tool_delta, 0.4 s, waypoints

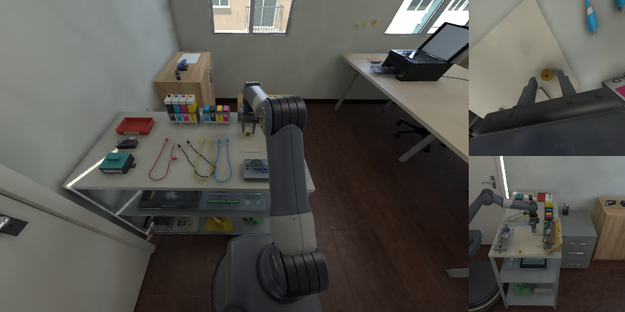R 75 555 643, 0 100 0, -98 0 22, 43. Base. Head 0 50. Camera 594, 0 77 64, 100 0 0

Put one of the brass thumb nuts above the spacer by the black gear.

R500499520 B500500500
